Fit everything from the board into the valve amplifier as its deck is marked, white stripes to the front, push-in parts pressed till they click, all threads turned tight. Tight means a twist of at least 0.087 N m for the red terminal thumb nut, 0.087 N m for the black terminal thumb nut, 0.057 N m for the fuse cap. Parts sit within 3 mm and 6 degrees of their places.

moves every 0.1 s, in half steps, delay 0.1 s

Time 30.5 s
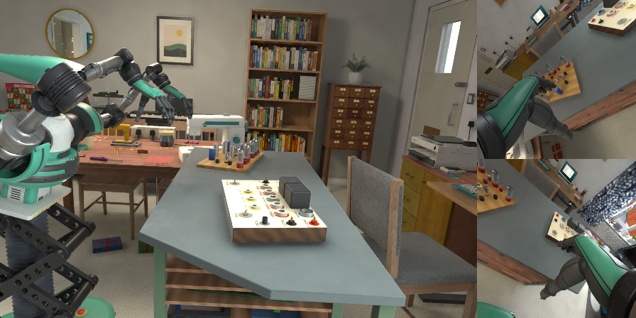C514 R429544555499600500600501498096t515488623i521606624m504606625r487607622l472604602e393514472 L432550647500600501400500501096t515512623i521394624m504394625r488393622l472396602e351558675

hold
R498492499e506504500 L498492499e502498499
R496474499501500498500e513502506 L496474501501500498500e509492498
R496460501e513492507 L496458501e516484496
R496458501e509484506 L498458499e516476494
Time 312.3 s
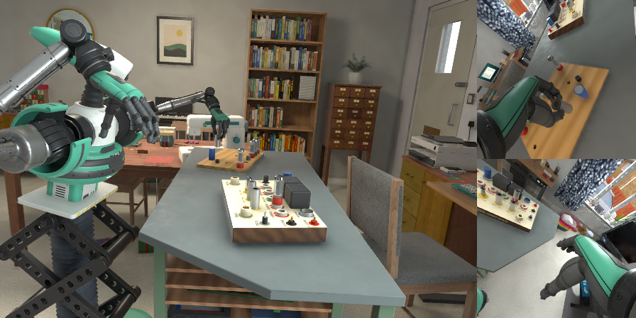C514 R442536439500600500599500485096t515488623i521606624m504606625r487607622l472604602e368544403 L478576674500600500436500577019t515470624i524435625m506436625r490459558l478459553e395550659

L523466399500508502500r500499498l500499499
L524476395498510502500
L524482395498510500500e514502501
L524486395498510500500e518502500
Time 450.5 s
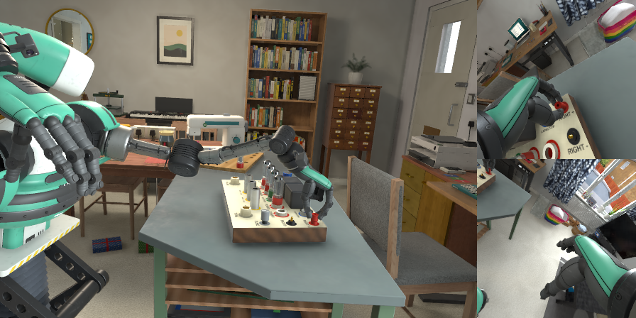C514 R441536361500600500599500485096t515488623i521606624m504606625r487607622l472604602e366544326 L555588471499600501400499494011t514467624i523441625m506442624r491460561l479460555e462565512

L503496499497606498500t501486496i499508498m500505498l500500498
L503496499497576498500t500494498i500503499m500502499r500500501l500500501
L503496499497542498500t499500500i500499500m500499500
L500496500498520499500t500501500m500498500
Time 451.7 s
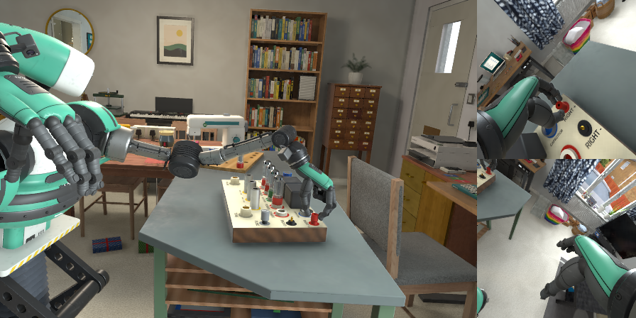C514 R441536361500600500599500485096t515488623i521606624m504606625r487607622l472604602e366544326 L556588471499600500401499517019t515471623i523437625m506438624r491460560l479460555e462567514

L499500497503384499500t500496501
L498498499503420499500t500495500i500504500m500505500
L498496499503466499500t501495498i500500499m500501499
L499498502t502489496i499504498m500505497r500499498l501499498
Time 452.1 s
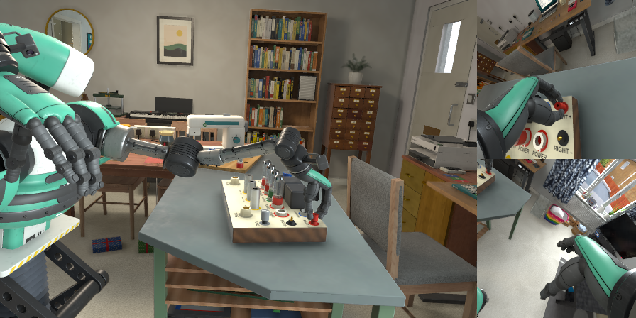C514 R441536361500600500599500485096t515488623i521606624m504606625r487607622l472604602e366544326 L556588471500600499417500444013t514469625i524441626m506440626r490460566l478461559e463561499

Lt502482494i499508497m500508496r500500497
L499498502500504500500t502482494m499508496l501499497
L500498500500538500500t502481494i498508497m499508496r500500497
L502498501500584500500i498508497r500500497l501500498
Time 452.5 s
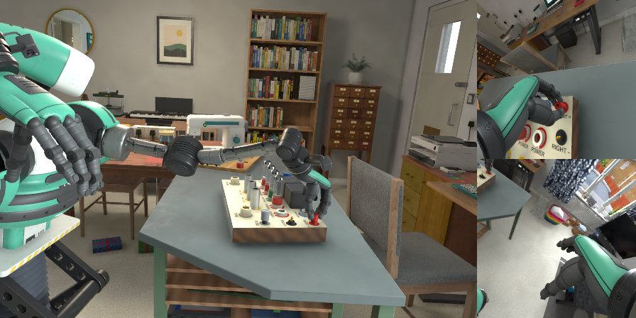C514 R441536361500600500599500485096t515488623i521606624m504606625r487607622l472604602e366544326 L555588471500600500419500442010t515467624i524442625m506441625r490460563l479460557e463560498

L501498503498610499500l500500498e494536585
L501496503498618499500m500508497r500500497l500500498
L501496503498616499500l500500498
L502496501498612499500t501483494m500507497
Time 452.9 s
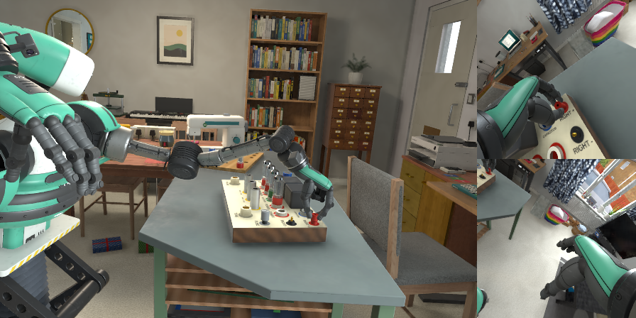C514 R441536361500600500599500485096t515488623i521606624m504606625r487607622l472604602e366544326 L555588471499600501400499509009t515467624i523442625m506442624r490460560l479460554e462567513

L502496501497586498500t500492498i499504499m500503499
L502496501497552498500t499500500i500499500m500500499r500500501l500500501
L502496501498524499500t500501500m500499500
L502496501498510499500t499501500i500499500m500498500
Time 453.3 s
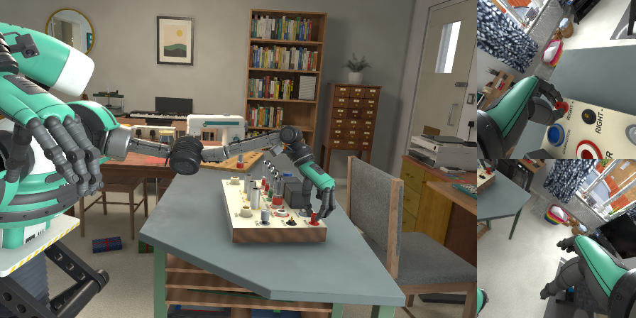C514 R441536361500600500599500485096t515488623i521606624m504606625r487607622l472604602e366544326 L555588471500600501424500565011t516468624i524441625m506442625r490460559l478460553e463563513

L502498501500498500500t499502500i500498500m500497500
L500498500500486500500t499502500i500497500m500497500
L500500500499454502500t499502499
L499502502501416503500i500498500m500498500r500500501l501500501
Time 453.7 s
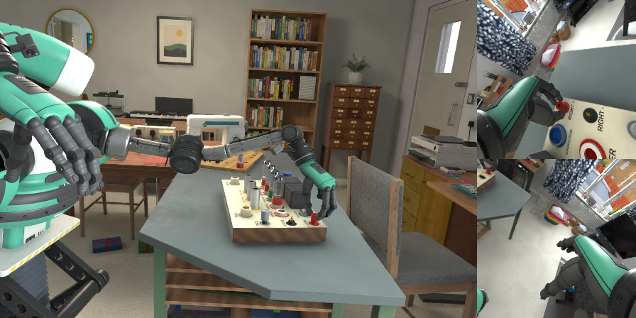C514 R441536361500600500599500485096t515488623i521606624m504606625r487607622l472604602e366544326 L556587471500600500424500565017t516470625i524439625m506439625r490460560l478460554e463563513

L498502499502392501500i500498500m500498500r500500503l501501502
L497500498502384501500t500500501i500499500m501499500r500500504l500501504
L498500496502382501500t500496501i500504501m501504501r500500505l500500504
L499498497502380501500i500504500l500500503
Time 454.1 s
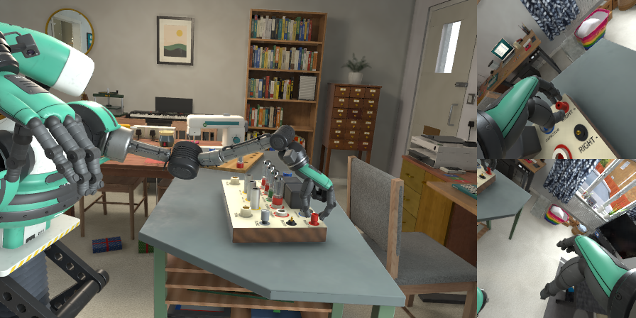C514 R441536361500600500599500485096t515488623i521606624m504606625r487607622l472604602e366544326 L555588471499600500400499499020t515472624i524436625m506436625r490460563l479461557e462567512

L498498499503410499500t500494500i500506500m500505500
L498498499503458499500t500496499i500502499m500501499
Lt501490497i499504499m499503498r500499498l501500499
Lt502483494i498507497m499507496r500500497l501500497
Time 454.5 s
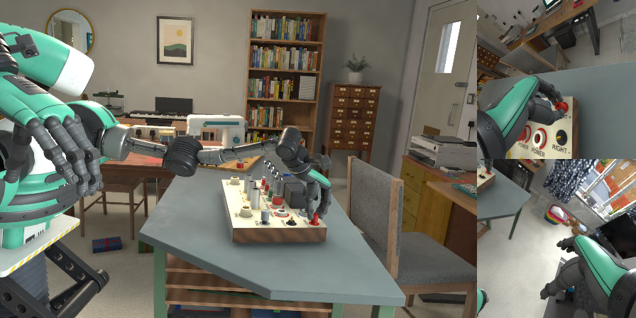C514 R441536361500600500599500485096t515488623i521606624m504606625r487607622l472604602e366544326 L556587471500600500419500441013t514469625i524441626m507440626r490460566l478461559e463560498

Lt503480493i498509497m499508496r500500497
L499498502500530500500r500500497l501500497
L501498503500576500500t502481493i499510497m500508497r500500497
L501498503500608500500r500500497l501499498
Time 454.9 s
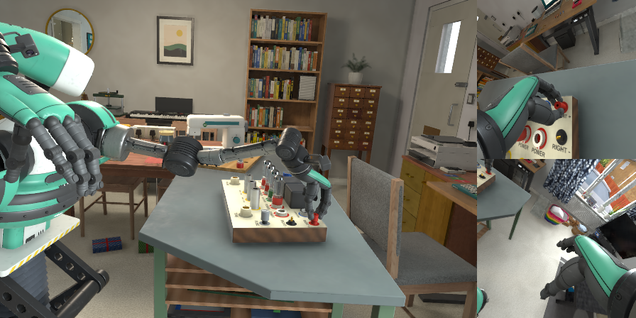C514 R441536361500600500599500485096t515488623i521606624m504606625r487607622l472604602e366544326 L555588470500600500415500448010t515466624i523442625m506441624r490460562l479461556e463562500

L501498503498618499500r500500497l500500498
L502498501498616499500
L502496501498614499500r500499497l500500498
L502496501497594498500t500490497i499505498m500504498r500500499l500499499
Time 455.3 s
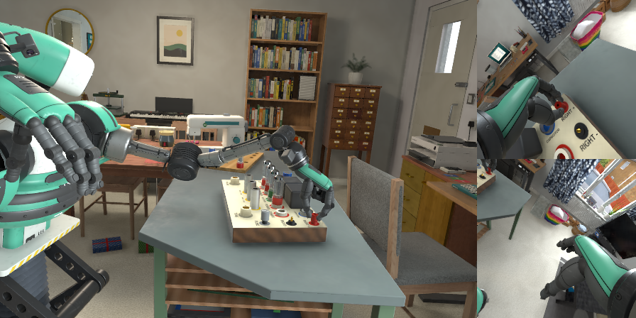C514 R441536361500600500599500485096t515488623i521606624m504606625r487607622l472604602e366544326 L555588471499600501403499526009t515466624i525442625m506442625r491460559l479461554e462568513

L503496499497558498500t499500500i500501500m500501500r500500501l500500501
L503496499498528499500t500501500i500499500m500499500
L500496500498514499500t500501500i500498500m500498500
L500498500498502499500t500501500i500497500m500497500
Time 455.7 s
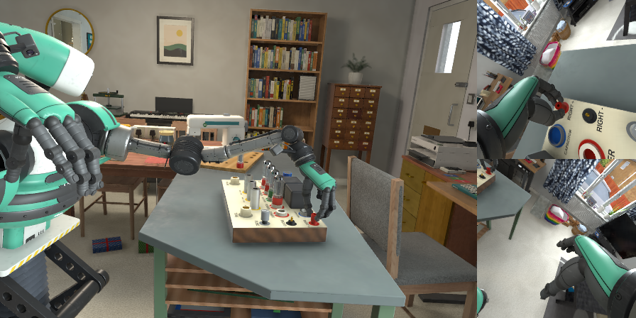C514 R441536361500600500599500485096t515488623i521606624m504606625r487607622l472604602e366544326 L556588471500600501426499567012t516469625i525442626m506441625r491460559l479461554e463563512

L500498500500490500500t499501500i500497500m500496500
L499500502502460501500t499502499i500497500
L499500502502422501500m500498500
L497502501499396502500i500497500m500498500r500500502l501500501
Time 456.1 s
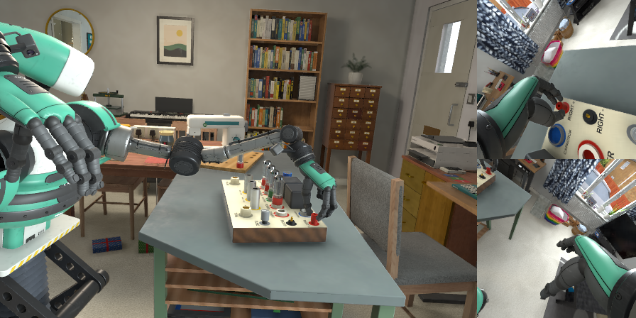C514 R441536361500600500599500485096t515488623i521606624m504606625r487607622l472604602e366544326 L556587471500600501419500559018t515471624i525438625m506437625r491460560l479461554e462564513

L498500499500386500500i499498500l500500503
L499500497502382501500t500496501i499506500m500504501r499500506l500500505
L501500496502380501500i499506500
L499498497503402499500t500496500i500506500m500505500
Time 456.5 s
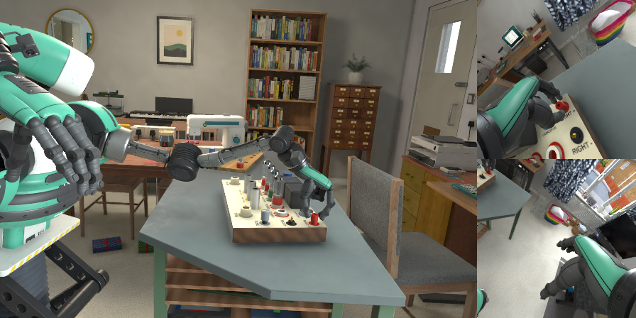C514 R441536361500600500599500485096t515488623i521606624m504606625r487607622l472604602e366544326 L555588471500600499402499482019t515471624i524437626m506437625r490460563l479461557e462567509

L497498498503448499500i500501499m500501499
Lt502491497i499504498m500503498r500500499l500500499
L499498502502498501500t502484495i498508497m499507496r500500497l501500497
L499498502t502481494i498510497m499509496
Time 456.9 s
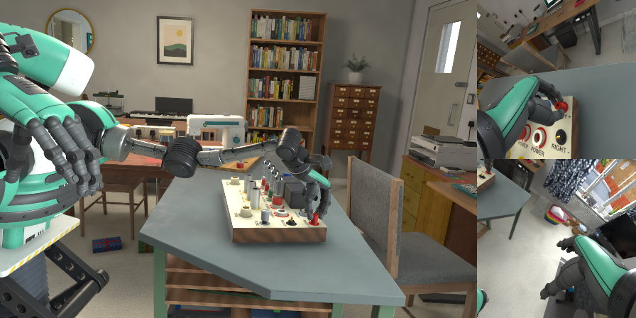C514 R441536361500600500599500485096t515488623i521606624m504606625r487607622l472604602e366544326 L555588471500600500419500441013t515468624i524441625m506440625r490460566l478461559e463561498

Lt502482494r500500497l501499497
L500498500500522500500t502481494i498510497m500508497r500500497
L501498503499568502500i498510496l500500498
L501498503497602501500r500499497l500500498
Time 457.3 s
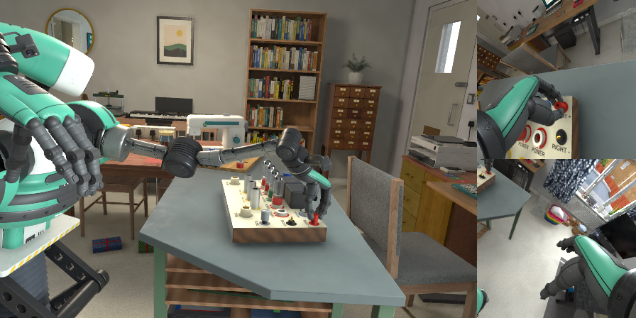C514 R441536361500600500599500485096t515488623i521606624m504606625r487607622l472604602e366544326 L555588470500600501416500446011t515467624i524442625m506441625r490460562l479460556e463562499

L501498503498614499500
L501498503498616499500r500499497l500499498
L502496501498616499500
L502496501497600498500t500489496i499507498m500504498r500500499
